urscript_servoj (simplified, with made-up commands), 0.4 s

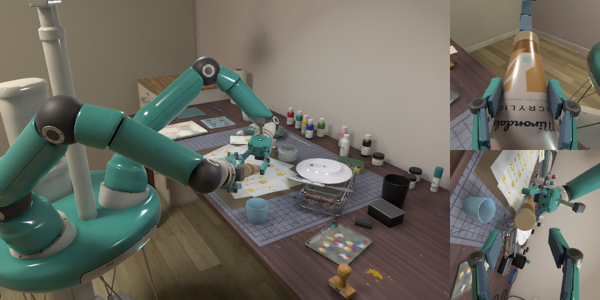R joints -27 47 86 59 57 149, 455 209 1004, -23 88 -41, -22 36 91, 63. L joints 48 29 96 45 90 39, 422 341 949, 25 -93 -28, -96 -26 0, 60. Torso joints 478. Camera 910 -496 1443, -52 75 -41, 82 57 -1
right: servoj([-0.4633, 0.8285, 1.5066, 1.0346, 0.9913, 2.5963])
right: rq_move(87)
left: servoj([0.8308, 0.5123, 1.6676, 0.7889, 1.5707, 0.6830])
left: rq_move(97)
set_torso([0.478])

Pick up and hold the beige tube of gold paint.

right: servoj([-0.4527, 0.8722, 1.5074, 1.1227, 1.0079, 2.7636])
left: servoj([0.8323, 0.5149, 1.6645, 0.7900, 1.5765, 0.6836])
left: rq_move(122)
